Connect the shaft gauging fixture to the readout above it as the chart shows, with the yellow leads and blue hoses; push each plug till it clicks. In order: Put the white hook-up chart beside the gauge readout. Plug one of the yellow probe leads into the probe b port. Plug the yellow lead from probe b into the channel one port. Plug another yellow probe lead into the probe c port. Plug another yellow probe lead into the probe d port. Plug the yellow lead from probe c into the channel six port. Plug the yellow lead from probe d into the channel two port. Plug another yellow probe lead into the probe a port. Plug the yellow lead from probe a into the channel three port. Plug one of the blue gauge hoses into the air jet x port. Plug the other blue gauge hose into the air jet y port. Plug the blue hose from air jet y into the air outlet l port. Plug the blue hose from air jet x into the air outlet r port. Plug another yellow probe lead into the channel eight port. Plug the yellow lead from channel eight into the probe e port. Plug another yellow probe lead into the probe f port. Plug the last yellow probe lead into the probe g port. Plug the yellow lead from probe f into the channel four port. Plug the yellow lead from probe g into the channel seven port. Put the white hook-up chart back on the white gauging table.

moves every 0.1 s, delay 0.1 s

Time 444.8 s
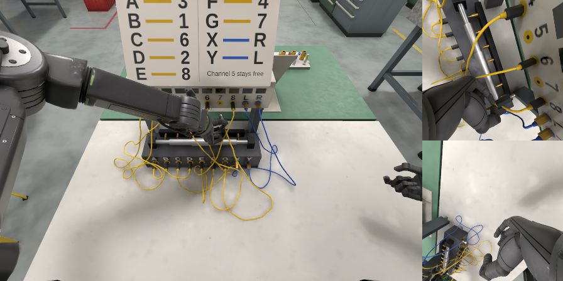C552 R608605310408516536517598501023t514515590i514564592m506537563r492534555l482533550e625533232 L510614360584533544538407498000t514470591i516457591m505462553r491464547l482465543e426539313 E500553

hold
hold
L499499501
Lt502489494i502510494
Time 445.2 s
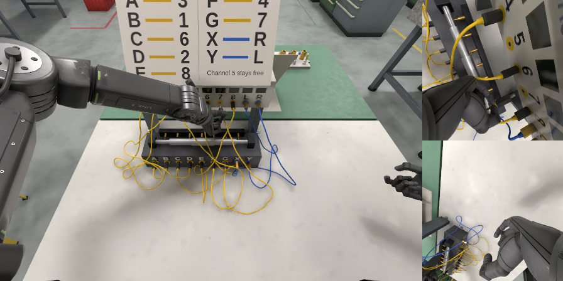C552 R608605310408516536517598501023t514515590i514564592m506537563r492534555l482533550e626532232 L510614366584533544538407498000t514470591i516457591m505462553r491464547l482465543e427541313 E500553

Lt501492496i501507496
hold
hold
Li498506496
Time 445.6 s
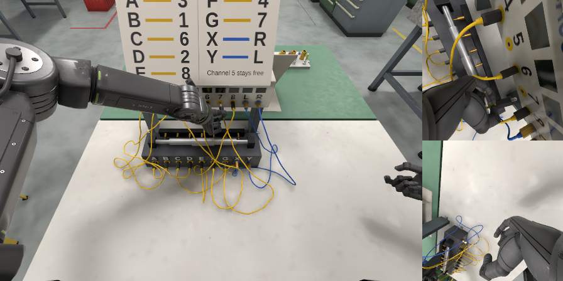C552 R608605310408516536517598501023t514515590i514564592m506537563r492534555l482533550e625532232 L510614366584533544537407498000t513470591i520458592m505462553r491464547l482465543e427541313 E500553

hold
L499499498500501500500
hold
hold
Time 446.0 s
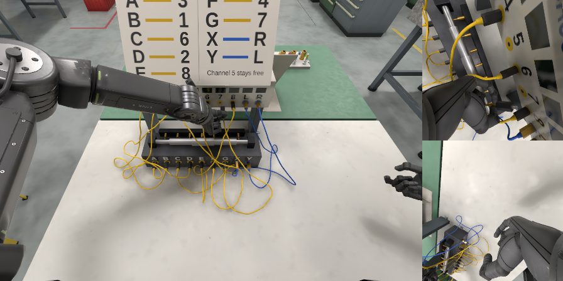C552 R608605310408516536517598501023t514515590i514564592m506537563r492534555l482533550e626532232 L510614366584533544537407498000t512470591i521458591m505462553r491464547l482465543e427541313 E500553

L499500499
hold
hold
Lt503494497i496504497
Lt503495498i496503498
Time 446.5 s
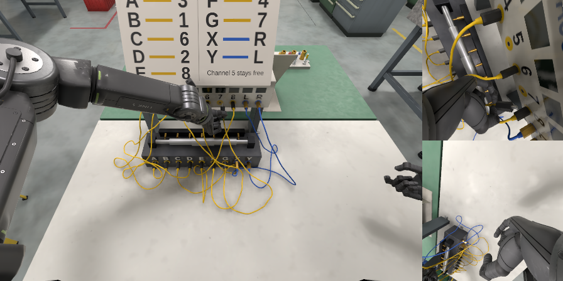C552 R608605310408516536517598501023t514515590i514564592m506537563r492534555l482533550e626532232 L510614366584533544537407498000t512469591i521458591m505462553r491464547l482465543e427541313 E500553

Lr500500501
Lm500500501l500500501
hold
Lt502495498m500500502r500500501l500501501
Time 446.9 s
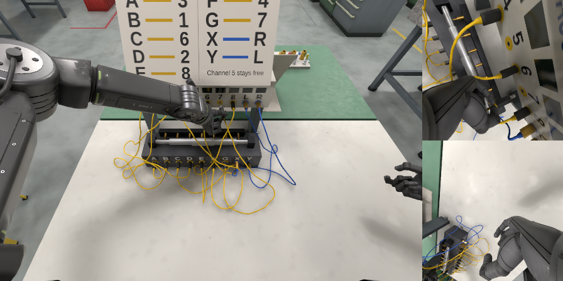C552 R608605310408516536517598501023t514515590i514564592m506537563r492534555l482533550e625532232 L510614366584533543538407498000t513470591i516456592m505463553r492464548l482465543e427541313 E500553

hold
Lr500500501l501501501
Lm500500501
hold
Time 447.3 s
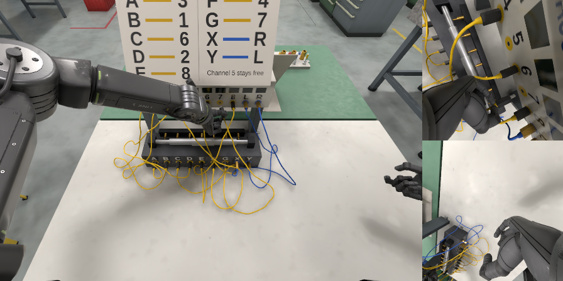C552 R608605310408516536517598501023t514515590i514564592m506537563r492534555l482533550e626532232 L510614366584533543538407498000t513470591i516456592m506463555r492465549l482466545e427541313 E500553

Lr500500501
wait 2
L498499501
L497499504
L497499507
L498499508
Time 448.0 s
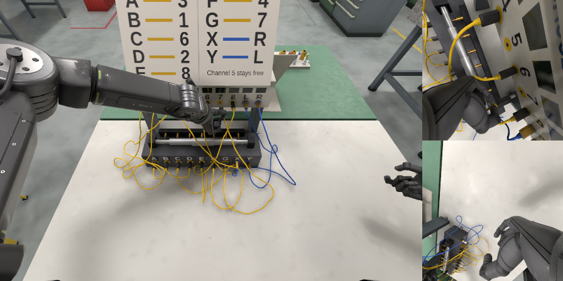C552 R608605310408516536517598501023t514515590i514564592m506537563r492534555l482533550e626532232 L509614367584533543537407498000t513470591i516456592m506463555r492464550l482466545e427541313 E500553

L499499509
L499499509i501505497
L499499507t501493497i501506497m500500499r500500499
Lt502493496i502507496r500500498l500499499
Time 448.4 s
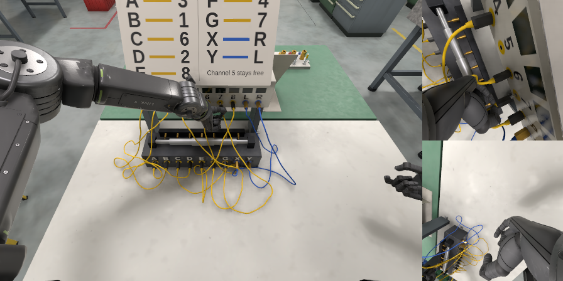C552 R608605310408516536517598501023t514515590i514564592m506537563r492534555l482533550e626532232 L509614370584533543537407498000t513470591i516456592m506463555r492464550l482466545e428542314 E500553

Lt502492496m500500498
Lt503491496i501508495r500499498l500499499
Ll500500499
Lt501492496l500500499
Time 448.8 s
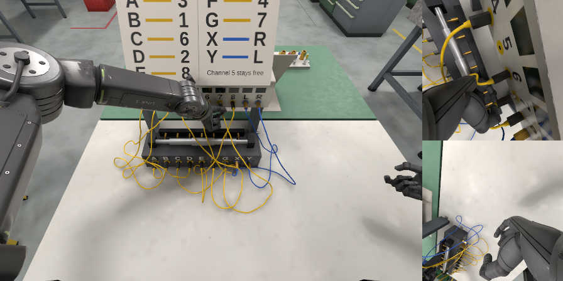C552 R608605310408516536517598501023t514515590i514564592m506537563r492534555l482533550e626533233 L509614371584533544537407498000t513469591i516456592m506463553r492464547l482465544e428542314 E500553

hold
hold
L498498500t503489494i502511493
L497497500t504486492i503514490
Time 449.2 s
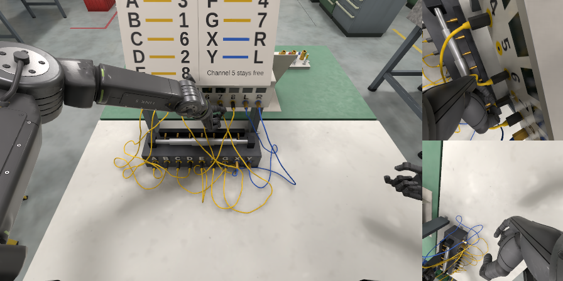C552 R608605310408516536517598501023t514515590i514564592m506537563r492534555l482533550e626533233 L509614371584533544537407498000t513470591i516456592m506463553r492464547l482465543e428542314 E500553

L496495501
L494493501
L494492501
L494493501
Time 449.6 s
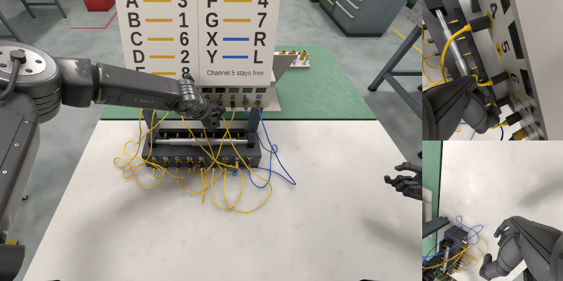C552 R608605310408516536517598501023t514515590i514564592m506537563r492534555l482533550e625533233 L508613371584533544537407498000t512469591i516457592m506463553r492464547l482465543e427542314 E500553

L495494505
L496496508
L497497511
L498498511
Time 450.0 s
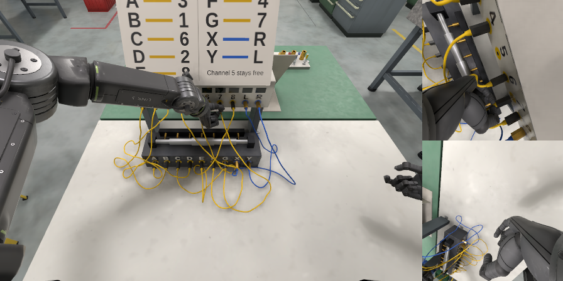C552 R608605310408516536517598501023t514515590i514564592m506537563r492534555l482533550e626533233 L508612372584533543537407498000t512469591i516456592m506463553r492464547l482465543e426542314 E500553

L498498511
hold
hold
hold
hold
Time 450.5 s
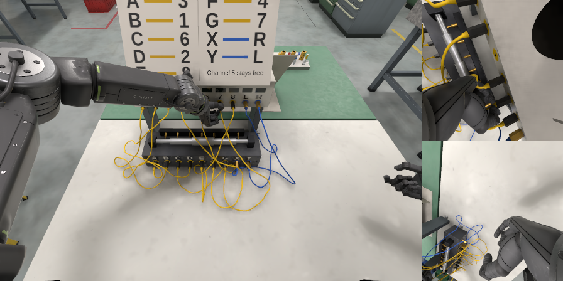C552 R608605311408516536517598501023t514515590i514564592m506537563r492534555l482533550e626533234 L508612373584533543537407498000t512469591i516456592m506463553r492464547l482465543e427542315 E500553

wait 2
L498497508
hold
L497495509
L497495509
L497494510
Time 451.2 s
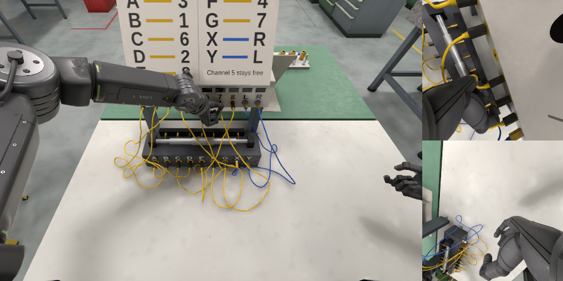C552 R608605311408516536517598501023t514515590i514564592m506537563r492534555l482533550e625533234 L507611373584533543537407498000t513469591i516456593m506463553r492464547l482465543e426542315 E500553

L496495510
L496495510
hold
hold
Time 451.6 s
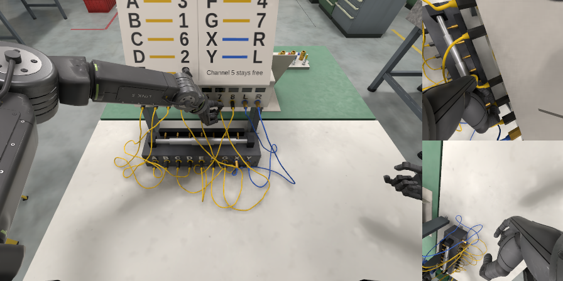C552 R607605311408516536517598501023t514515590i514564592m506537563r492534555l482533550e625533234 L507611374584533543537407498000t513469591i515455593m506463553r492464547l482465543e426542315 E500553

hold
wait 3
R498489504500500500500 L497498503t503489493i503513490
R498477509502500500500 L497498496t502499499i501501496m500500504r500500502l500500501
R494467522506500500500e500500495 L498499487t501511501i499487499m500502506r500503505l500501504e498488498
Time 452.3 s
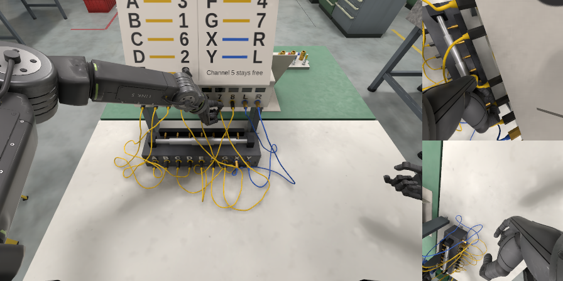C552 R607604311408515536517599502023t514515590i514564592m506537563r492534555l482533550e625532233 L507610373584533543537407498000t513468590i515454593m506463553r492464547l482465543e425541314 E500553

R489463534511500501500e502509500 L498500477t500515500i498483499m500501507r500502504l501502507
R483466546516500501500 L500500466t499517500i497480500m500500506r500501503
R479471553519500502500 L499498458t499510500i498487499r500500502
R476477559521501503500 L490494454501500499500t500504500i500496500
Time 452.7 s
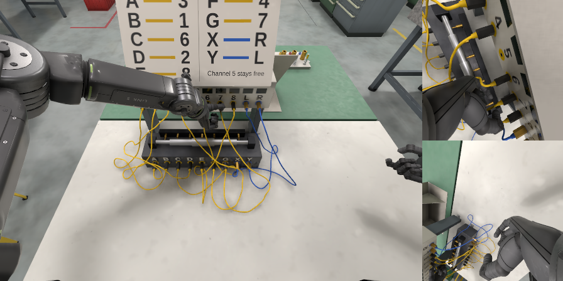C552 R605593321408511537517598513023t514515590i514564592m506537563r492534555l482533550e626536233 L507611365584533544537407498021t513483591i513436592m506464561r492466552l482467549e424538312 E500553

R473479563522502504500 L478488453503499498500i500501500r500500502
R469479563522503504500 L465479456507498495500
R467477562522503505500 L456469460512497492500r500500502
R465476559522504506500 L450460468516497490500i500501500e430510457
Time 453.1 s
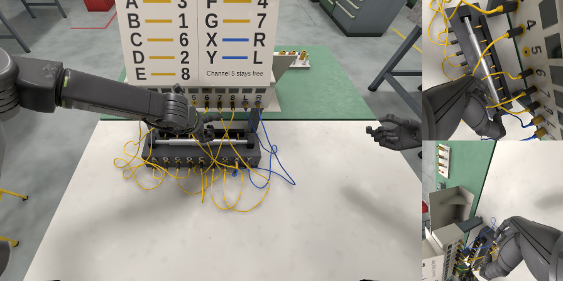C552 R596587340408499539513593534023t514515590i514564592m506537563r492534555l482533550e627546243 L500607352584529546535407494024t514485591i513435591m506463562r492466554l482467550e408539306 E500553

R465474558522505506500 L447455476518497489500e430506449
R464472556521505507500 L446452485518498489500e436510443
R464470555521506508500 L445452493518498490500
R462468553520506509500 L443453502518498490500
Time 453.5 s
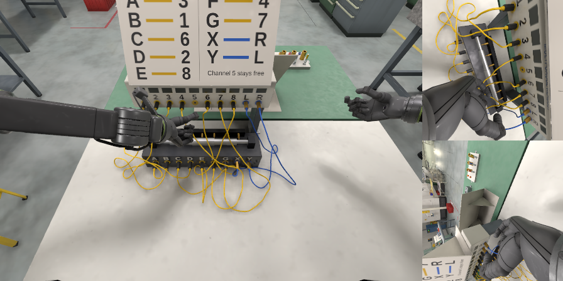C552 R587578359410484541509583554023t514515590i514564592m506537563r492534555l482533550e625557255 L485593345584511552525406478023t514485591i513436591m506463562r492466555l482467550e388541289 E500553

R460466550520506510500e480536542 L442454510518498491500
R458464548519506511500e475539542 L442456517518499492500
R457463545518507512500 L443458523518500492500e475505453
R456463543518508513500 L444461530518500493500
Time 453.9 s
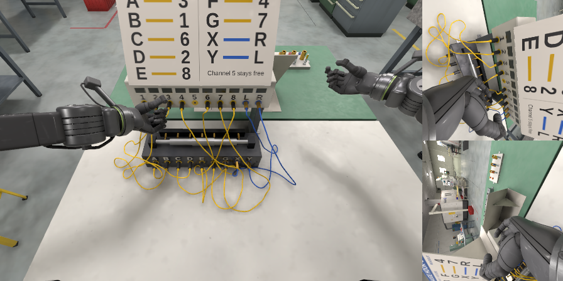C552 R575567375415466540505571571023t514515590i514564592m506537563r492534555l482533550e619568268 L467578348584493554517409461023t514485591i513436591m506463562r492466555l482467550e376542272 E500553

R455463542517508513500 L446464535517500493500
R452466540516508514500 L447467541517500494500
R451472537514508514500 L449469545517501494500
R455486529510506511500 L452472550518501495500
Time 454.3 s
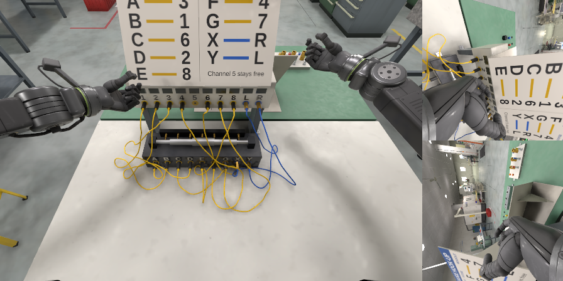C552 R561555389424448538501557582023t514515590i514564592m506537563r492534555l482533550e607577281 L451567360583477551510417446023t514485591i513436591m506463562r492466555l482467550e374541267 E500553

R463500521506505508500 L454474553518501495500
R477506512503503505500 L458477557518501496500
R488506505 L462480559519502496500e522504542
L468483562520503497500e529513550
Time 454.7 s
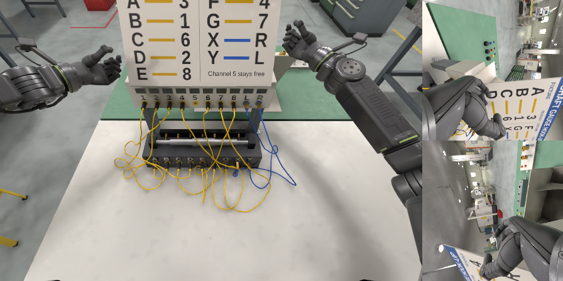C552 R550554396430439537501551586023t514515590i514564592m506537563r492534555l482533550e598583287 L437559377582464543505428430023t514485591i513436591m506463562r492466555l482467550e379538275 E500553

L476485561520503497500e536518554
L488487550518503498500e537517550
L500490536514502498500e532516539
L505492520509501499500
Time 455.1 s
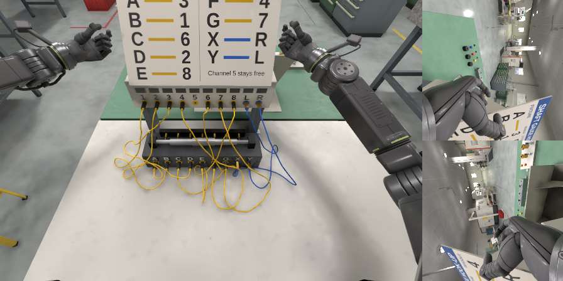C552 R550554396431438537501551586023t514515590i514564592m506537563r492534555l482533550e597583287 L429553395583454531500444417023t514485591i513436591m506463562r492466555l482467550e389542290 E500553

L505495509
hold
hold
hold
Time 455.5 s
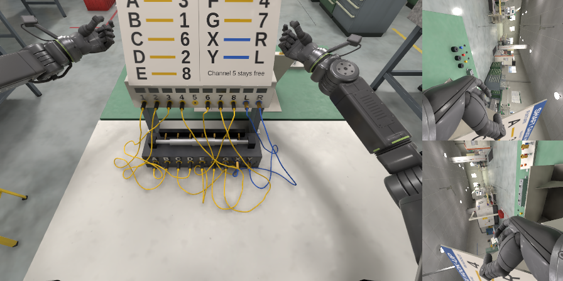C552 R550554396431438537501551586023t514515590i514564592m506537563r492534555l482533550e597583287 L430552398583452527499449414023t514485591i513436591m506463562r492466555l482467550e391543293 E500553

hold
hold
hold
hold
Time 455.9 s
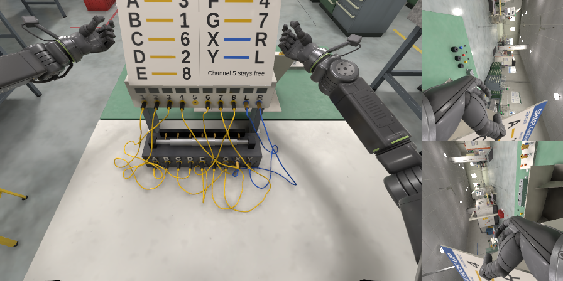C552 R550554396431438537501551586023t514515590i514564592m506537563r492534555l482533550e597583287 L430552399583451528499449414023t514485591i513436591m506463562r492466555l482467550e391543293 E500553

hold
hold
R501499498 L501499498
hold
hold
R501499498 L501498498
hold
R501499499
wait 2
Lt500500501i500499502m500500501
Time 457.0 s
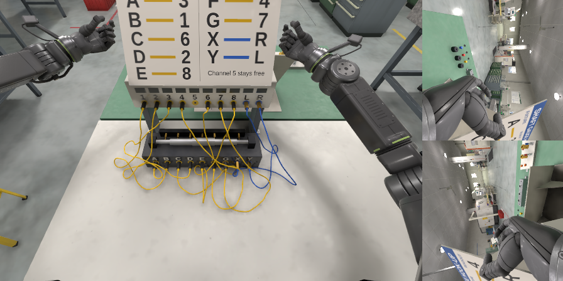C552 R550554396431438537501551586023t514515590i514564592m506537563r492534555l482533550e598583287 L431552398583451528499449414023t514485591i513436591m506463562r492466555l482467550e391543293 E500553

Lt500504506i500494508m499499510r500500503l500500501
Lt502512512i501485513m498490527r499500521l501502512
Lt500521512i502482511m498465540r497478543l499492532
Lt499521507i504485505m499454533r497452544l496466539
Lt499513501m500461516r499449527l492448525
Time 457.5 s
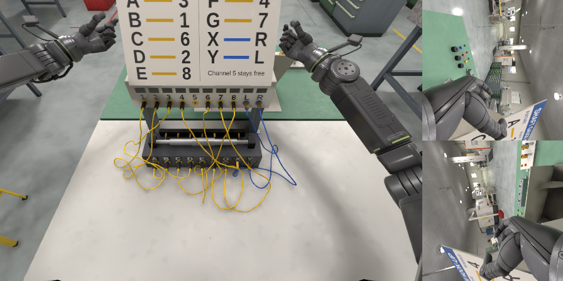C552 R550554396431438537501551586023t514515590i514564592m506537563r492534555l482533550e598583287 L431552398583451528499449414056t514501604i514418605m503446598r490460587l483467572e391543293 E500553

Lt499506499i503495499m500476503r500462506l493453506
Lm500488499r501483498l498475496
Lr500492498l500490496
Ll501496498
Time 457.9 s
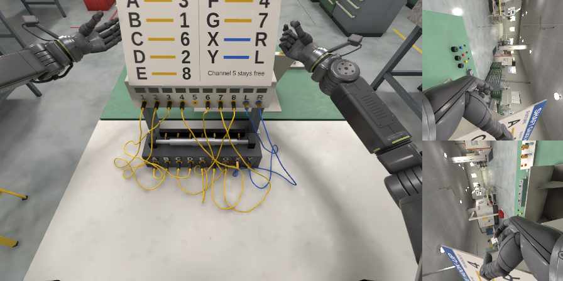C552 R550554396431438537501551586023t514515590i514564592m506537563r492534555l482533550e598583287 L431552398583451528499449414080t513510603i518412604m503412606r490412603l476415588e391543293 E500553

Rt500499501i500501501
Rt500496507i500506508m499501510r500500503
Rt501487512i501515512m498508526r499501521l501497511
Rt502480512i502520511m498531540r498522543l499508532
Rt500480506i504515505m499550532r496547543l495534540
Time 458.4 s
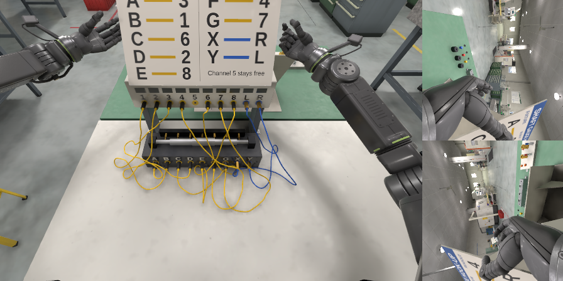C552 R550554396431438537501551586037t514507600i514575602m505539580r491532567l483530556e598583287 L431552398583451528499449414080t513510603i518411604m503410605r490410602l476412586e391543293 E500553

Rt499486501m500545516r499554526l492552526
Rt498494499i502504499m500527502l495545507
Rt498497500m500510500r501515498l498527494
Rt499499500r500506499l501511495
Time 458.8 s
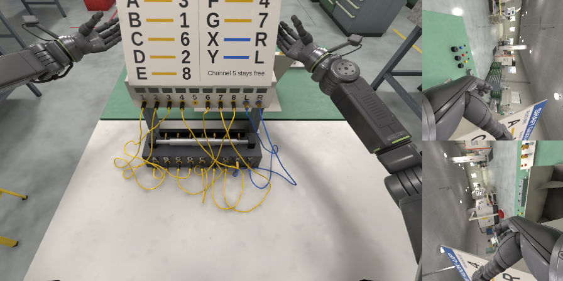C552 R550554396431438537501551586081t513490603i517588604m503588605r489586603l476580590e597583287 L431552398583451528499449414080t513510603i518411604m503410605r490410602l476412586e391543293 E500553

Rm500501500r500503499
hold
R498497499t500505501i500490501m500495499r500495500l500495502 L503498499t500496501i500509501m500506500r500505500l501503502
R494494501m500495500 L507495500
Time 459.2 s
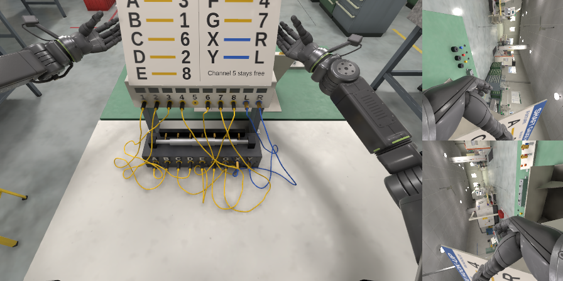C552 R550554396431438537501551586081t513490604i517587604m503588605r490589602l477584588e598583287 L431552399583451528499449414080t513510604i518413604m503411605r490411602l476413586e391543293 E500553

R489490504t500505501m500494500r500495500l499495502 L513492502t500495501i500508501r500505500l500503502
R485486507t500507500i500494500m500494500r500495500l499494502 L519489504t500493500i500506500m500506500r500505500l500503502
R482482508t500506500i500493500m500494500r500495500l499495501 L523487506i500506500m500506500r500505500l500503502
R480481509t500505500i500493500m500494500r500495500l500495500 L525485506501500500500t499495500i500505500r500505500l500503502
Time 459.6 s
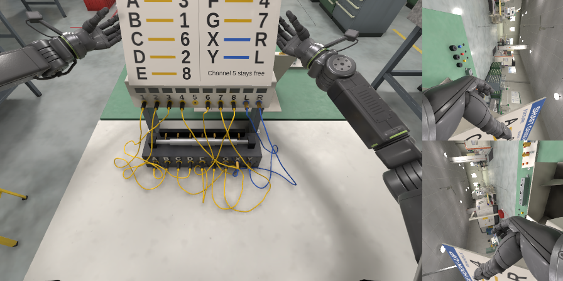C552 R546550398431438537501551586067t513499604i517576605m503581605r490582602l477572592e596580290 L435549400583451528499449414067t513502604i518424605m503419605r490418602l476417588e393542294 E500553

R481482509t500505500i500494500m500494500r500495500l500498499 L524485506t499495500i500506500m500505500r500505500l500503502
R483484507501500499500t500506500i500494500m500495500r500495500 L521486504t500494500i500506500m500505500r500505500l500504502
R488487505i500494500m500495500r500495500 L516490503i500505500m500505500r500505500
R493492502t500505500i500494500m500495500r500495500l499498499 L510494501t500495500i500505500m500505500r500505500l500505502
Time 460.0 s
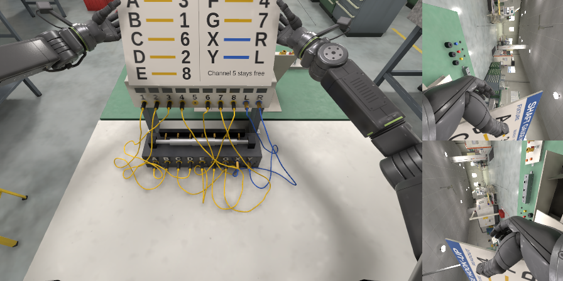C552 R540545401431438537501550587054t513505604i517568605m503574605r490576602l477570592e594575295 L442545402583451527499450413055t513496604i518430605m504425605r490424602l477422591e395541296 E500553

Rt500505500i500495500m500495500r500495500l500495500 Lt500495500i500505500m500505500r500505500l500505501
Rt500505500i500495500m500495500r500495500l500495500 Lt500495500i500505500m500505500r500505500l500505501
Rt500505500i500496500m500495500r500495500l500494500 Lt500495500i500505500m500505500r500505500l500505500
R500499498t500505500i500496500m500495500r500495500l500495500 Lt500495500i500505500m500505500r500505500l500504500
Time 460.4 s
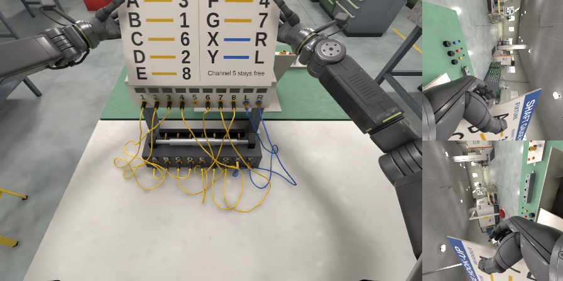C552 R539545401430438537501550587042t513510604i517562605m503568605r490570602l477564592e594575295 L443545402583451527499450413044t513490604i518436605m504431605r490430602l477428592e396540296 E500553

Rt500505500i501496500m500495500r500495500l500495500 Lt500496500i500505500m500505500r500505500l500504500
Rt500504500i501496500m500495500r500495500l500495500 Lt500496500i500505500m500505500r500505500l500504500
Rt500504500i500496500m500495500r500495500l500495500 Lt500496500i500505500m500505500r500505500l500504500
Rt500504500i500496500m500495500r500495500l500495500 Lt500496500i500505500m500505500r500505500l500504500
